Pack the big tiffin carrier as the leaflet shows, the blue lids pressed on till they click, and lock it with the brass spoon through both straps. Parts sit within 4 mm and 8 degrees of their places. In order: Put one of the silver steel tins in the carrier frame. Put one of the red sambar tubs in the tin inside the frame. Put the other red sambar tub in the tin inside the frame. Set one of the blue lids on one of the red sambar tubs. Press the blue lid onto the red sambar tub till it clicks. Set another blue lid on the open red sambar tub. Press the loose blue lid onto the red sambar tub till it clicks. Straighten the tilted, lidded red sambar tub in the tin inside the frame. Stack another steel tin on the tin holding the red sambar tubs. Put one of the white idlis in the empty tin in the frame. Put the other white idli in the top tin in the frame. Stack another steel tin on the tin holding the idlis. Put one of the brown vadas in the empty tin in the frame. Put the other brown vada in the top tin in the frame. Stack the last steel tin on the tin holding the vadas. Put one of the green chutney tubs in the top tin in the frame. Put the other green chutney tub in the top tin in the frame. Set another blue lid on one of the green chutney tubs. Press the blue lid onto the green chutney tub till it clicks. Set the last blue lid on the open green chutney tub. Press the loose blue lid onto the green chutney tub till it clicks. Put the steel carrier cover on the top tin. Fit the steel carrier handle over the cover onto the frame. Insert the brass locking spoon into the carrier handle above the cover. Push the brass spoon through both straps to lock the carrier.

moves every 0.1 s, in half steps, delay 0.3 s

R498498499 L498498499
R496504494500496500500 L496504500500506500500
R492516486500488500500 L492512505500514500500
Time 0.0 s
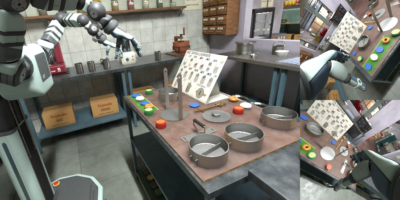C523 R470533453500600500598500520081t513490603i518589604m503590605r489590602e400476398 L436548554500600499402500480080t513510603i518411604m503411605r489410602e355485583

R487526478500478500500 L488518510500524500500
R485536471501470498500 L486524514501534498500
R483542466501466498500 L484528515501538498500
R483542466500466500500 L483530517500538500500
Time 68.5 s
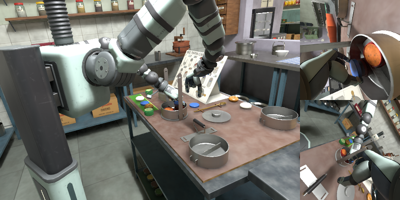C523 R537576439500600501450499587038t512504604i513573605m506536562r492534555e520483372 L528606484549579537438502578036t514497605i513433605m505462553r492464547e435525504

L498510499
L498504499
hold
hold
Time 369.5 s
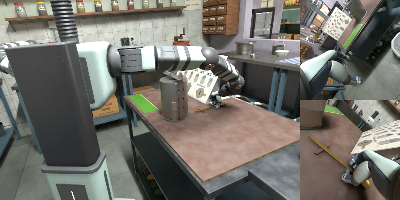C523 R577622495479598496464496593005t514526591i515552592m505536562r492534555e549540436 L361576531501600499403501475039t513496605i512425605m505463562r492466555e307519468

Rt500502500i500495500
Rt500504500
R499498497t500502500i500500499
Rt501502498i501497498
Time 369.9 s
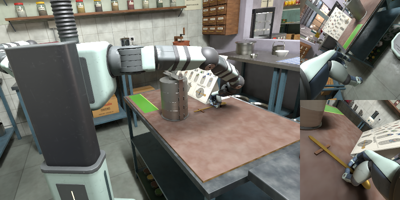C523 R577622495479598496464496593001t514528591i516547592m505536562r492534555e549540436 L361576531501600499403501475039t513496605i512425605m505463562r492466555e307519468

Rt501504497i501495497m500500497r500500498
hold
Rr500500497
Rm500500497
Rr500500498
Rm500500497r500500498
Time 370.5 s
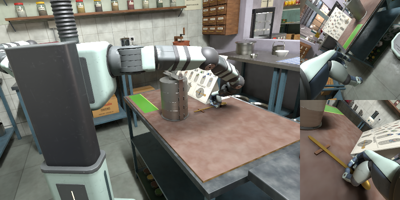C523 R577622495479598496464496593000t515528591i516546592m505536560r492534553e549540436 L361576531501600499403501475039t513496605i512425605m505463562r492466555e307519468

hold
Rm500500498r500500498
hold
R499492497
R499486497m500501499r500501499
R498480499
R498476499
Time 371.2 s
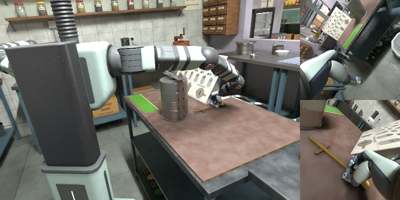C523 R577622495479598496464496593000t515528591i516546592m505536555r492534550e549540436 L361576531501600499403501475039t513496605i512425605m505463562r492466555e307519468

R498474499
R498476499
R499484497
hold
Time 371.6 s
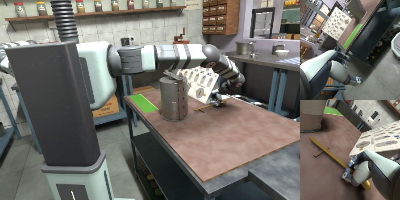C523 R578618495479598497464496593001t515528591i516546592m505537555r492535549e550537435 L361576531501600499403501475039t513496605i512425605m505463562r492466555e307519468

hold
R498494499
R498476499
R496452499
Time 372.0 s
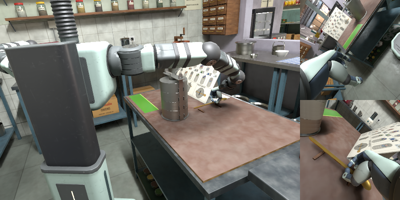C523 R578615495479598497464496593001t515528591i516546592m505537554r492535549e550535434 L361576531501600500403501475039t513496605i512425605m505463562r492466555e307519468

R496426499
R496406499
R496398499e498462499
R496396499
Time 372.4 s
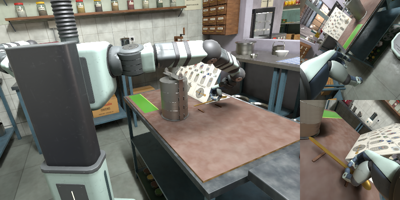C523 R578610495479598497464496593001t515528591i516546592m505537554r492535549e550532433 L361576531501600499403501475039t513496605i512425605m505463562r492466555e307519468

R496396499
R498396499
R498396499
R496402499
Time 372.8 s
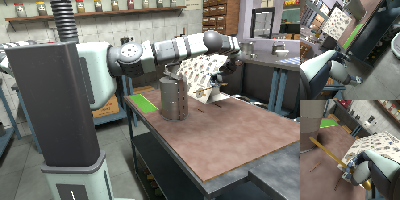C523 R577590495479598497464495593001t515528591i516546592m505537554r492535549e550524431 L361576530501600499403501475039t513496605i512425605m505463562r492466555e307519468

R496418499
R496442499t500504498r500501499
R498468499t500503499i501497499m500500501r500501500
Rr500500501
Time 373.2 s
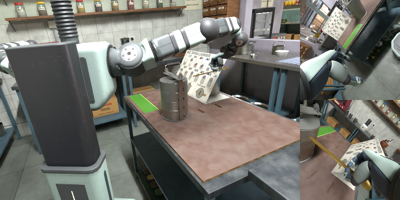C523 R577568495479598497464496593001t515528591i516546592m505537554r492535549e547513434 L361576531501600499403501475039t513496605i512425605m505463562r492466555e307519468

R499498497m500500502
Ri500497498r500499502
hold
B500502494
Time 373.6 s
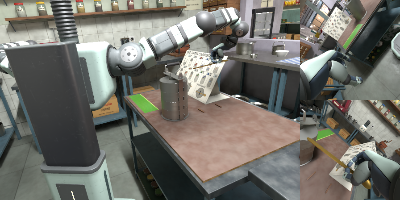C523 R577560495479598496464496593000t515528591i516546592m505537555r492536549e545508437 L361576531501600499403501475039t513496605i512425605m505463562r492466555e307519468

B500505484
B501508473
B502512463
B502515453
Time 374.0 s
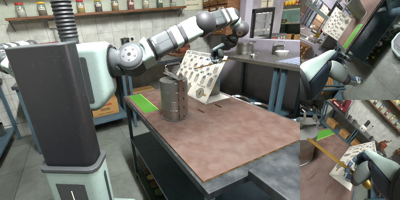C523 R578560494479598496465496593001t514528591i516546592m505537556r492535551e545508436 L362576531501600499403501475039t513496605i512425605m505463562r492466555e307519469

B502518443
B503519437
B503521431
B503523426
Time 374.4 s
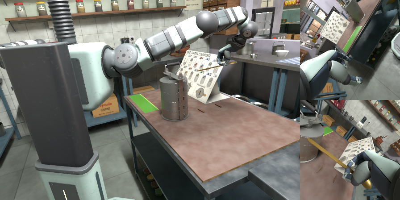C523 R581560481479598498473496596001t514528591i516546592m505537556r492535551e543508424 L369576537501600499401501484039t513496605i512425605m505463562r492466555e309519483

B504524423
B504524422
B504524423
B503523425
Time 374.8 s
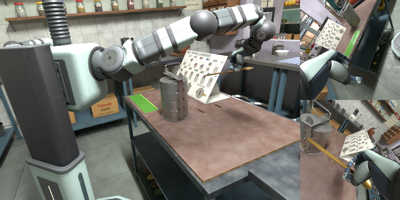C523 R583560451479598502493496600001t514528591i516545592m505537556r492535551e534508401 L387576548501600499400501504039t513496605i512425605m505463562r492466555e317519507

B503522429
B503520434
B503518442
B502515450
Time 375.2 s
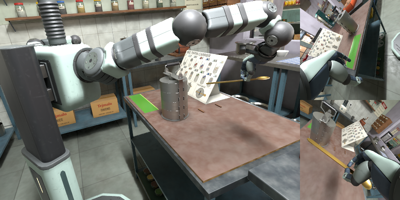C523 R577560412480598508519496598001t514528591i516545592m505537556r492535551e519508379 L412576556501600499405501530039t513496605i512425605m505463562r492466555e333519533

B501513460
B501510470
B501506480
hold
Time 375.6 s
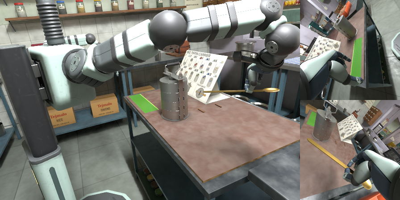C523 R567560386482598511537496593001t514528591i516545592m505537556r492535551e504508365 L431576558500600499412501547039t513496605i512425605m505463562r492466555e349519549

hold
hold
hold
hold
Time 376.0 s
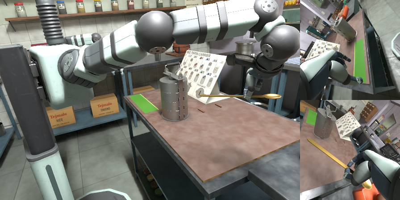C523 R562560378483598512543496590001t514528591i516545592m505537556r492535551e497508360 L438576558500600499415501553039t513496605i512425605m505463562r492466555e355519554

hold
Lt500501500i500498500
Lt500506500i500494500
Lt500511500i500489500
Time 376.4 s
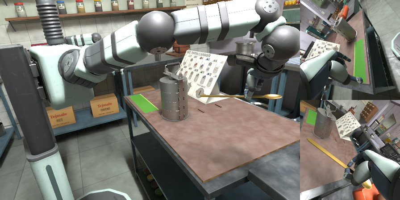C523 R562560378483598512542496590001t514528591i516545592m505537556r492535551e498508360 L438576558500600499415501552039t513496605i512425605m505463562r492466555e355519554

Lt500513499i500488499
hold
hold
hold
hold
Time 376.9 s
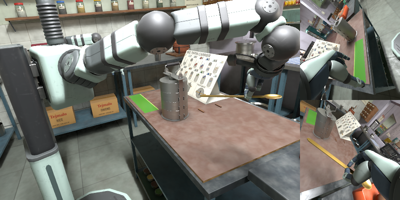C523 R562560378483598512542496590001t514528591i516545592m505537556r492535551e498508360 L438576558500600499415501552054t512506604i512414605m505463562r492466555e355519554

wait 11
R492504521501508503500 L515494484t500495501i500502501
R486510542502518505500 L534488466501498498500t500492500i500505501
R480514559502528505500 L553480449499496497500t500489496i500509497
R478514571502534505500 L564476438499494497500t500488490i500510492
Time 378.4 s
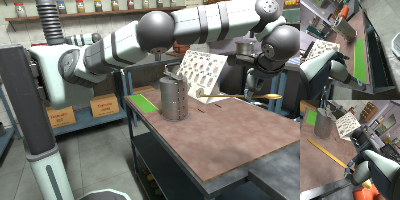C523 R562560378483598513543496590001t514528591i516545592m505537556r492535551e498508360 L438576558500600499415501552059t513510603i512413604m505463562r492466555e355519554

R476512574505536504500 L570474434499494497500t500489487i500510487
R473514573507536505500t501504498 L569476436499494497500t500490490i500509489
R468514573507538505500t501505497r500500499 L570476434499494497500t501490494i501509493
R464512572507538505500t501506497i501496498m500500499r500501499 L570476434500494496500t501489498i501510498e570480496
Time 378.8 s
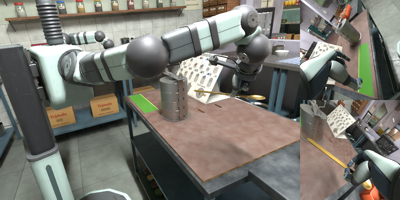C523 R558564392482597518562497578001t514528591i516545592m505537556r492535551e491519348 L451571546502600498413502550039t513496598i512425600m505463562r492466555e362515555

R458510566507536505500r500501498e484534485 L570474434500496496500t501490499i501510499
R455508562507536505500i501495498m500500498e486518491 L570474434499496497500t500495500i500501500
R453510562507534505500e495506496 L571474435499494497500t500500499i500501499m500500499r500500499
R459508564507530503500r500500499 L571474435500494496500t499506500i500501500m500500501r500499500
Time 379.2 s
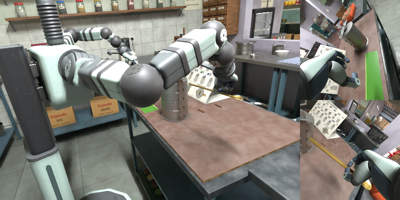C523 R551567409486595528581496558000t515529591i516546592m505537556r492535550e487532342 L467566532503600498411504546020t514483591i513437592m505463562r492466555e375509555

R470510562506520502500 L569474436500494496500t500503500i501505500r500500501
R482510553504510501500 L566476439t500498501m500500501r500500501
R489504534 L554480448499496497500t501496500
L538484461501496498500t501496500i500502500
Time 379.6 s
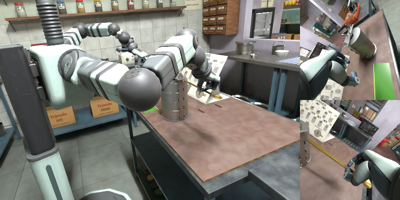C523 R543569422491593535593495537000t515529591i516546593m505537554r492536548e486534341 L484560517505600497410506542019t513483590i514440591m505463562r492466555e392504551

Rt500504498i500496497 L518490481501498498500t501496500
Rt500503499i500496498m500500501r500500501 Lt500498499i500503499m500500499r500500499
Rm500500502r500499502 Lt500501500i500500501
R497498501 L495500502t500501500i500501500
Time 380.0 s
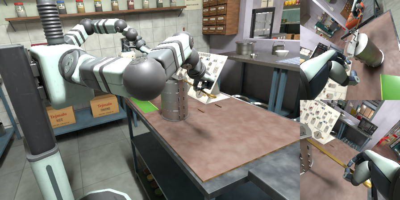C523 R542570428491593536594495534000t515529591i516546593m505537554r492535548e489529344 L495557507506600497408506540013t514480591i515444591m505463563r492466556e405499544

Lt500497499i500503499m500500499r500500499
Lt500498500i500499500m500500501r500500501
L496500500m500500501r500500501
L494500504
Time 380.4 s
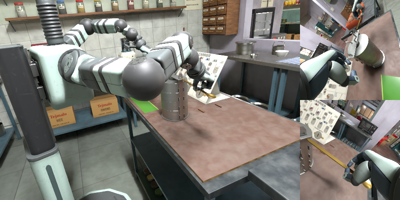C523 R542570428491593536594495534000t514529591i515546593m505537556r492535550e489529343 L495557507506600497408507540012t514479590i515445592m505463562r492466555e406499544

hold
hold
hold
hold
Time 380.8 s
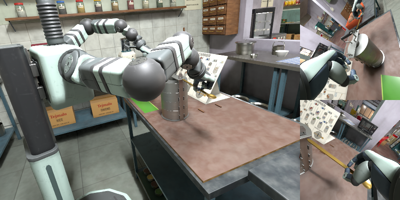C523 R542570428491593536594495534000t514528591i515546593m505537556r492535550e489529343 L495557507506600497408507540010t514477590i515444592m505463563r492466556e406499544

R501496503504500501500
R502496507507500505500
R498498510
R494498515502500501500
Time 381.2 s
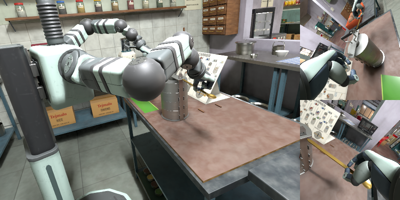C523 R542570428491593537594495534000t514528591i515546593m505537556r492535550e489529343 L495557507506600497408507540011t514477590i515444592m505463563r492466556e406499544

R492498516
R491500514
R491504512498500499500
R493508508
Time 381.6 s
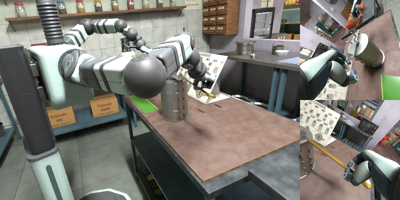C523 R542570430489591539594496534000t514528591i515546593m505537556r492535550e489528344 L495557507506600497408507540011t514477590i515444592m505463563r492466556e406499544

hold
hold
hold
R497500503
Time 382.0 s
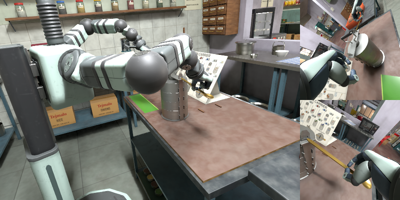C523 R541572433490592539594496534000t514528591i515546593m505537556r492535550e490526345 L495557507506600497408507540011t514477590i515444592m505463563r492466556e406499544

R497502507502500501500
R496500511
R493496512
R491496514
R491496512
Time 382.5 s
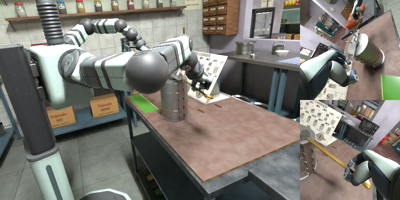C523 R541572434489591539594496534000t514528591i515546593m505537556r492535550e491526346 L495557507506600497408507540011t514477590i515444592m505463563r492466556e406499544

R493496506
hold
hold
hold
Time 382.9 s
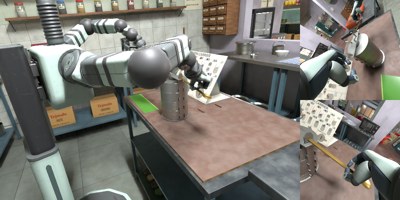C523 R540572436489591540594497534000t514528591i515546593m505537556r492535550e492524347 L495557507506600497408507540011t514477590i515444592m505463563r492466556e406499544

hold
R497496501
hold
R496496500
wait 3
R489494513498502499500
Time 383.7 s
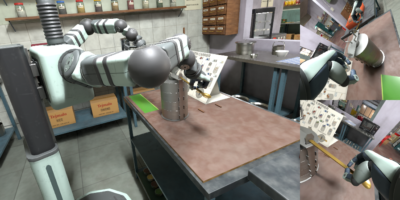C523 R540572437489591540594496534000t514528591i515546593m505537556r492535550e492524347 L495557507506600497408507540011t514477590i515444592m505463563r492466556e406499544

R479490528496506499500
R477488538496506499500
R477488543496502499500e522456543
R479488545494500498500e525460548
R478486547e523456553
